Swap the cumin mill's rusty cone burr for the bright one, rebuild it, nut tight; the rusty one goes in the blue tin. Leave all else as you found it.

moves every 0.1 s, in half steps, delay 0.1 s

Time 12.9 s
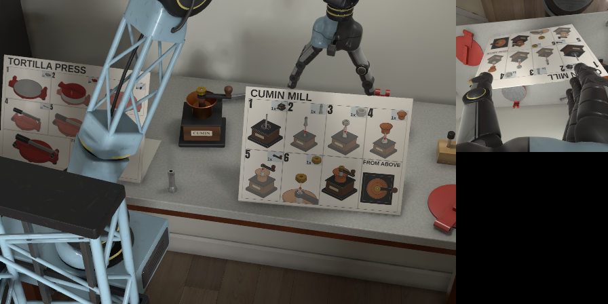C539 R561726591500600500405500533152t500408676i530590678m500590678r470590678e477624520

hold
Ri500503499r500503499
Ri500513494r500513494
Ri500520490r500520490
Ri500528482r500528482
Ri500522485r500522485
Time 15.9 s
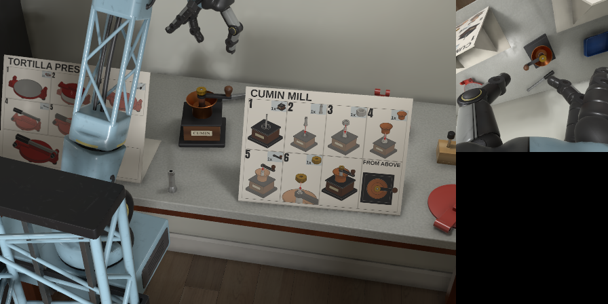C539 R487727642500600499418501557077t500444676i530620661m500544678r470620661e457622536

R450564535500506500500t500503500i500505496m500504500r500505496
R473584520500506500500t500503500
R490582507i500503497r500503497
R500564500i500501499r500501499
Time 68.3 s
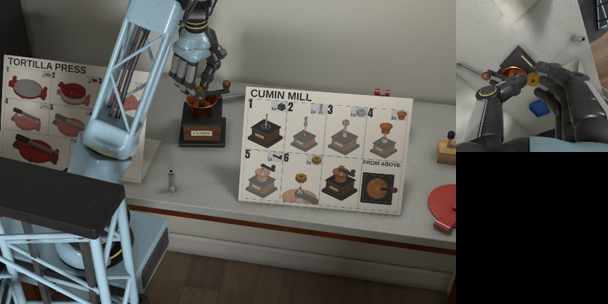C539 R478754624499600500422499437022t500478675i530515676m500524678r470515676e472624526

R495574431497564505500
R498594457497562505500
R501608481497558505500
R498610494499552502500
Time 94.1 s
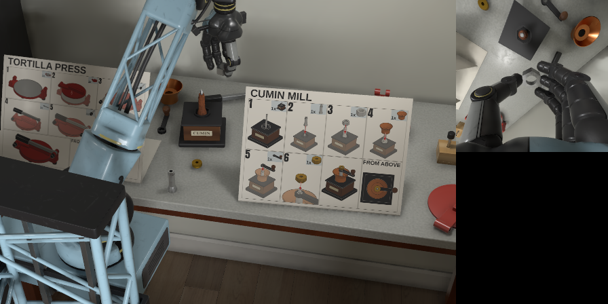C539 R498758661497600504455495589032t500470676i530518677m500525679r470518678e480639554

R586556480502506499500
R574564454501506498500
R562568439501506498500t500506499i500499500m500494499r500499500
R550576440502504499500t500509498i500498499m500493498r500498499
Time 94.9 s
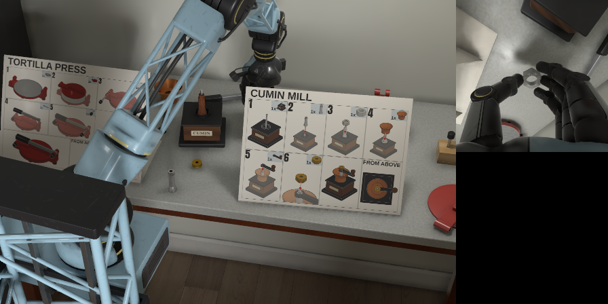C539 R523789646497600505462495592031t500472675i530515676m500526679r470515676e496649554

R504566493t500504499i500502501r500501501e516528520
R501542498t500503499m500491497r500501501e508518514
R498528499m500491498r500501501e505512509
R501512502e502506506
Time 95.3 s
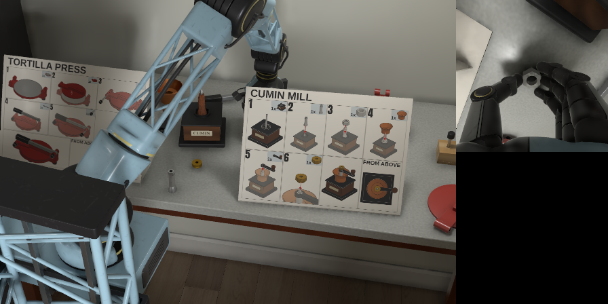C539 R524802645497600505462495592032t500471675i530517677m500525679r470516677e500656558

R500506500e501502502
hold
hold
hold
Rt500503499m500494498
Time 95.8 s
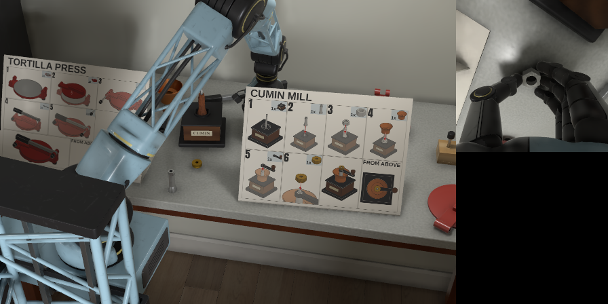C539 R524803645498600505462495592032t500470675i530517677m500525679r470517677e501657559

Rt500501500m500498500
Rt500499500m500501500
R500496500500498500500i500501500r500501500
R498476501t500499500i500502500m500501500r500502500
R498452501t500499500m500501500
R494424500500496500500t500497500i500504500m500503500r500504500
R487408499500490500500t500493500i500511500m500508499r500511500
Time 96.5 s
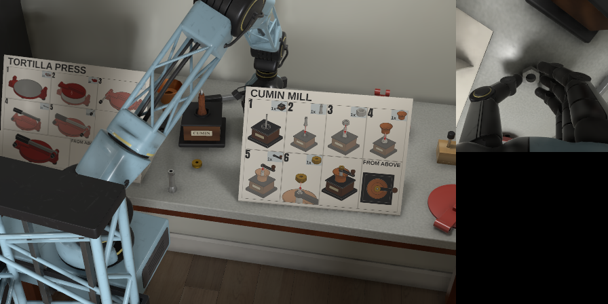C539 R524800645498600505461495592035t500469676i530518677m500527679r470518677e499654557

R479400500502484499500t500490500i500516501m500510499r500517501
R469402501502480501500t500488500i500517501m500511499r500518501
R459406501501476502500t500487500i500516500m500511499r500516500
R449412502501474502500t500491500i500510500r500510500
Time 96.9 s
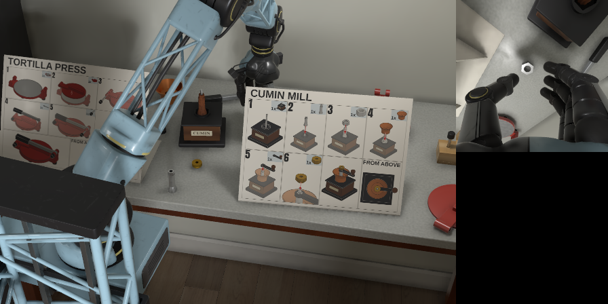C539 R520778645497600506452493587053t500460676i530533678m500536679r470533678e493644549

R434424502501472502500t500496500m500504500e474468468
R421436502501472504500m500501500
R413458502501472504500t500502500
R404476505501474504500
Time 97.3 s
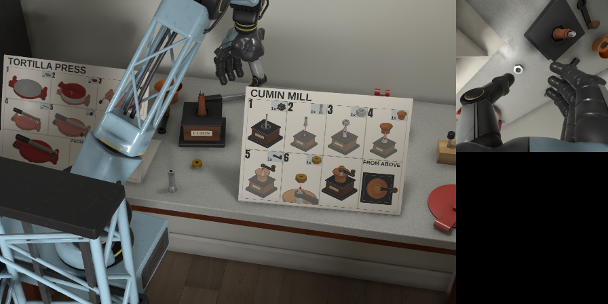C539 R506761645495600507436492576068t500452676i530542678m500543678r470542678e487637542

R397492504501476502500t500502500
R405500502501480502500
R432510501501486502500
R459518501
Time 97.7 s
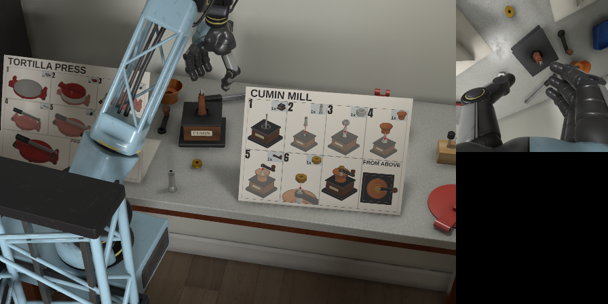C539 R486758646493600506423491564066t500454676i530542678m500543678r470542678e480633541

R482516501501498502500
R492508500
R498502499
hold
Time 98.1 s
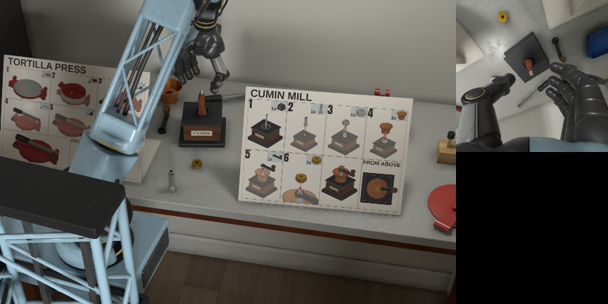C539 R481761646492600506421490561066t500454676i530542678m500543678r470543678e480633542

hold
hold
hold
R500520500t500503500i500497500m500496500r500497500
R500540500t500507500i500493500m500493500r500493500
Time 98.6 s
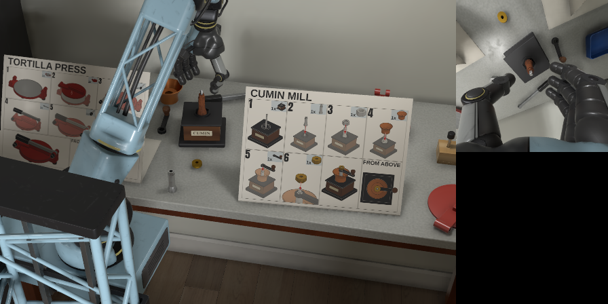C539 R480761646492599507421490561066t500454676i530542678m500543678r470543678e480633542

R500552500t500510500i500490500m500490500r500490500
R502550501500500500500t500512500i500489500m500489500r500488500
R502544499t500512500i500488500m500488500r500488500
R500534500t500512500i500488500m500488500r500488500
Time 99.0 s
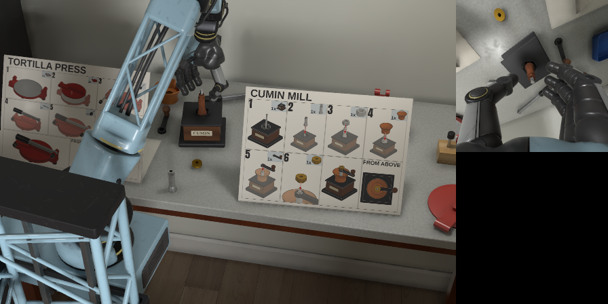C539 R480771646492599506421490561049t500462676i530533678m500534678r470534678e483636546

R499518498t500512500i500488500m500488500r500488500
Rt500512500i500489500m500488500r500488500
Rt500511500i500495500m500494500r500495500
Rt500505500i500495500m500498500r500495500
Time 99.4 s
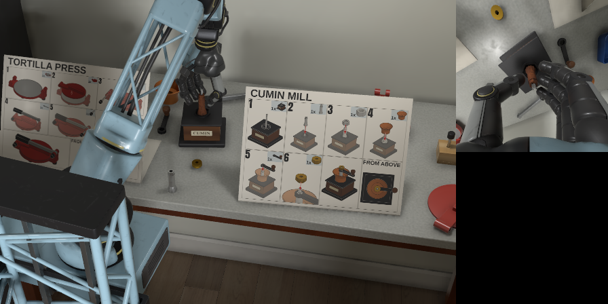C539 R480776646492599506421490561021t500476676i530520678m500520678r470520678e484638548

Rt500500499i500499500m500498499r500499500
Rt500504498i500498499m500495498r500497499
Rt500509496i500496498m500492497r500495498
Rt500512496i500494498m500491497r500494498
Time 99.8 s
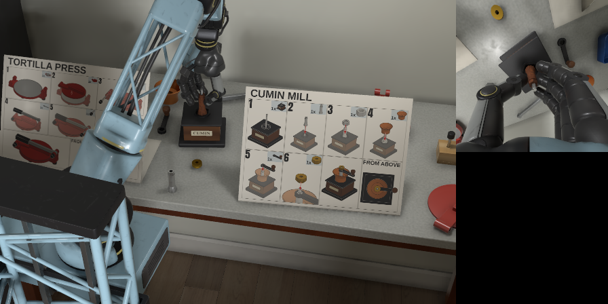C539 R480775646492599506421490561015t500480675i530516678m500519678r470515678e484638548

Rt500511496m500491497r500495498
Rm500489497
R500494500t500510496i500498499m500488496r500498499
R498486501
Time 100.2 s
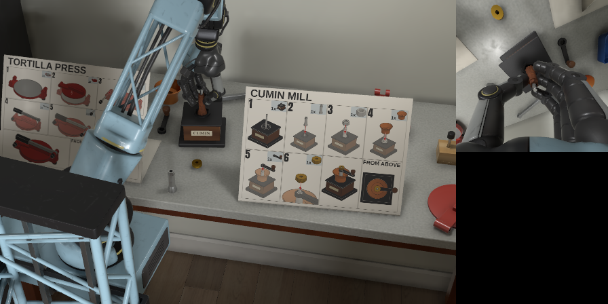C539 R481775646492599506421490561013t500483675i530510676m500519679r470510676e484638548

R498466501i500499500
R500446500r500499500
R499420498
R496404501e479472462
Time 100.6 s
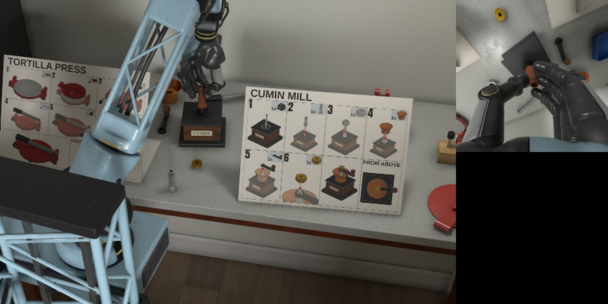C539 R481767646492599506421490561013t500483675i530510676m500519679r470509675e482635545

R483402507
R465416516
R436450531
R413484539
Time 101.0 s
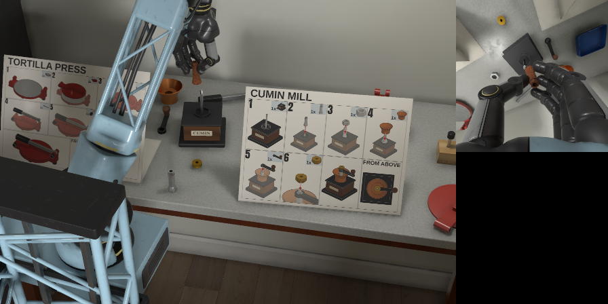C539 R475748648492599507421490561013t500483675i530509676m500520679r470508675e476630539

R403506546
R403512546t500509497m500486496
R404522544
R406532543
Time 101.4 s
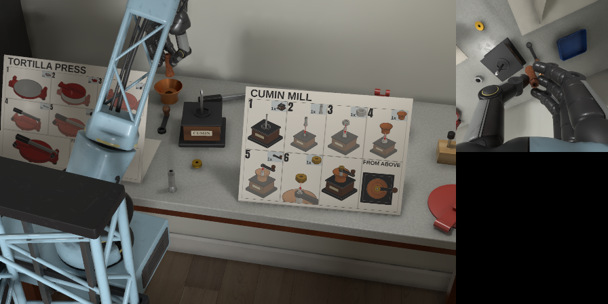C539 R455750657492600506422490561013t500484675i530509676m500520679r470508675e470631547

R410542540
R411546538
R413548539
R414548541e480534562
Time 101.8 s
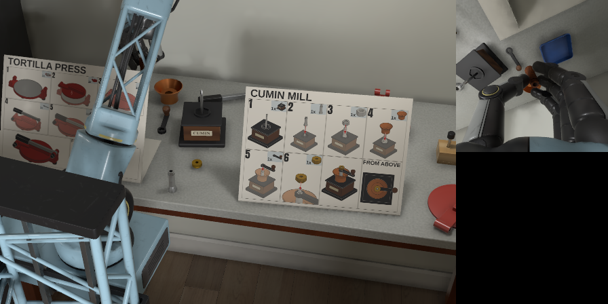C539 R436759665492600506421490561013t500484675i530509676m500520680r470508675e465636560

R413548539t500508497m500486495
R413550537t500507497
R424560534t500507498
R441570527
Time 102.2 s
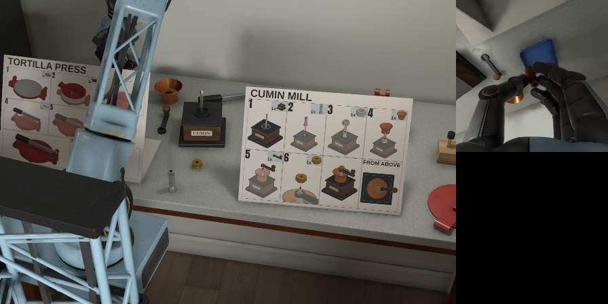C539 R418770674492600506421490561013t500484675i530509676m500520680r470508675e460644573

R467566516
R485550504
R498526501t500507498m500488496r500500501
R500510500t500505498i500501501m500489496r500501501
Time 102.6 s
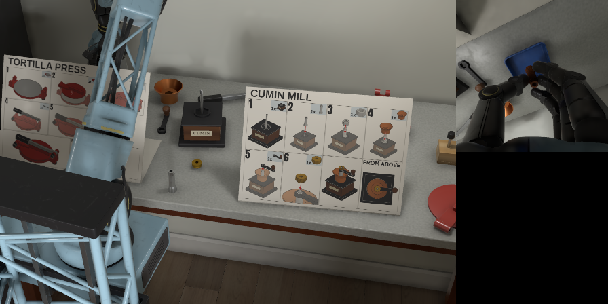C539 R411782677492600506421490561013t500483676i530509676m500519679r470508675e455651582

R500502500
Rt500503499i500502501m500490497r500502501
Rt500502499i500502501m500491497
Ri500502501m500492498r500503501
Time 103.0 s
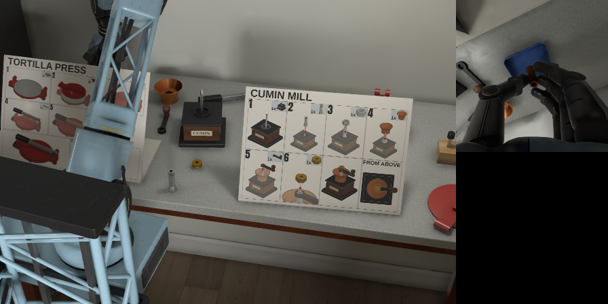C539 R411783677492599506421490561014t500482676i530511677m500519679r470510677e455652583

Rt500502500i500502501m500493498
Rt500503499
hold
hold
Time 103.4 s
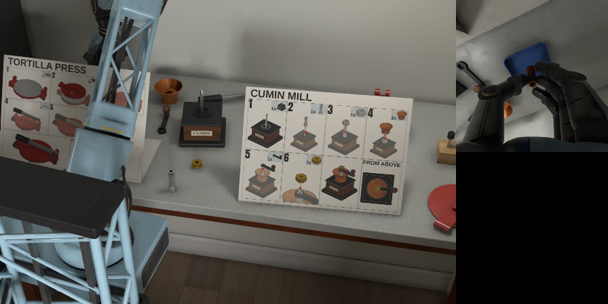C539 R411783677492599506421490561015t500480677i530513678m500518679r470512677e455651583

R500514500t500503499i500501500m500495498
R500530500
R500540500
R502540499m500494498
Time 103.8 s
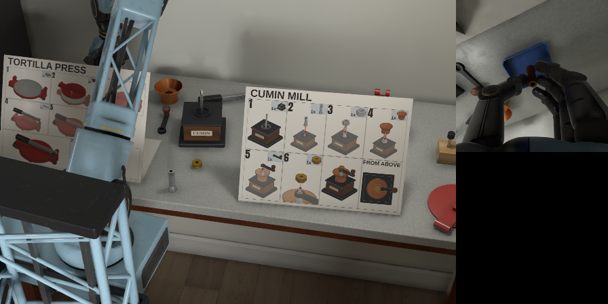C539 R411787677492599506421490561015t500480676i530513678m500518679r470512677e455653584

R502534499t500504498
R502524499i500499500m500493498
R500510500t500505498
Rt500506498i500498499m500492497r500499500
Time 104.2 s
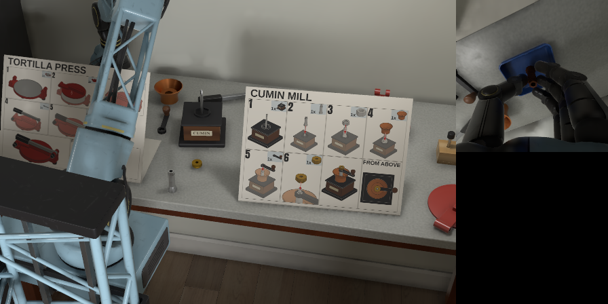C539 R411793677492599506421490561014t500481676i530513678m500518679r470512677e455656587

Rt500508497i500498499m500491497r500498499
Ri500498499
R499502498t500506498m500493497
Rt500501499i500501500m500497499r500501500
Rt500499500m500499500r500502501
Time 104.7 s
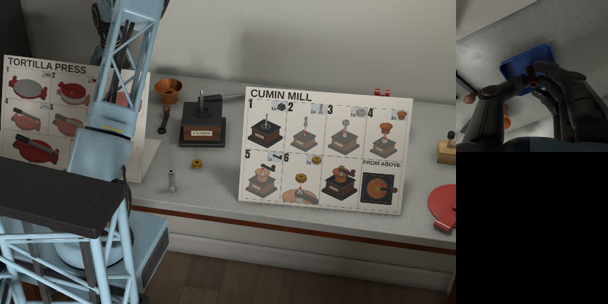C539 R411793677492599506421490561013t500482676i530511677m500518679r470511677e455656587

R500500500501498502500t500498500i500502500m500501500
R500496500i500502500r500502500
R502474499t500498500i500502500r500502500
R500446500t500497500i500504500m500503499r500504500
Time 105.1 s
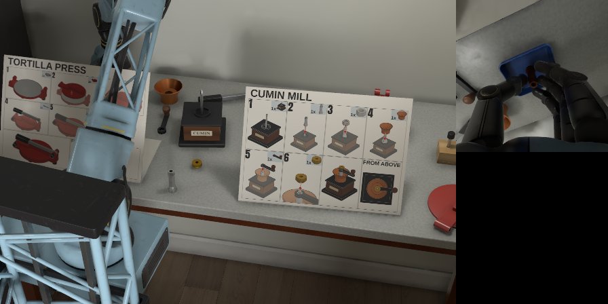C539 R411793677491599506421489560017t500480676i530513677m500520679r470512677e456656587

R500416500500496500500t500494500i500509501m500506499r500510501
R500398500499492498500t500491500i500512501m500508499r500513501e508466462
R502390499498488499500t500489500i500514501m500509500r500514501e510466462
R502388499498486501500t500488500i500513500m500510500r500513500
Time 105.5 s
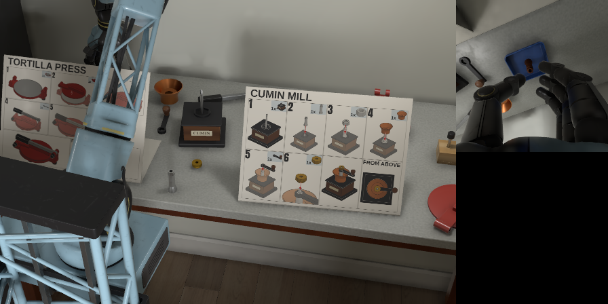C539 R411775677492599507419489557029t500473676i530523678m500526678r470523678e456650581

R500386500500484500500t500487500i500513500m500510500r500513500
R499388498498482501500t500487500i500512500m500511500r500512500
R501388498498480501500t500489500i500511500m500510500r500511500
R507392494498480501500t500494500
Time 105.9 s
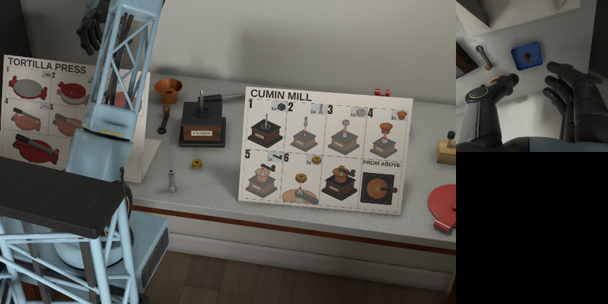C539 R411751677491599505412489547055t500459676i530538678m500538678r470538678e457643573

R515398473500480500500t500497500
R526410451500478500500
R537438427498476501500
R546466414498476501500e523460419
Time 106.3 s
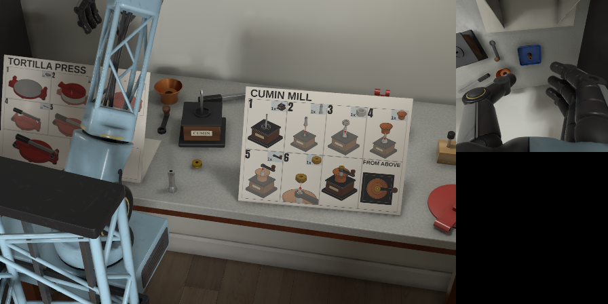C539 R415731670490599504406489532064t500456676i530543678m500543678r470543678e458635562

R552488404498476499500
R554496399498476499500
R551500402498476501500
R549502409498476501500
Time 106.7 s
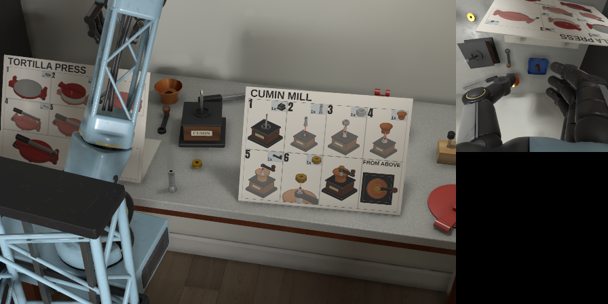C539 R426728650490599503402489516064t500455676i530543678m500543678r470543678e461626544

R548502412498478501500
R544502415498478499500
R543502417498478499500
R543502423498480501500
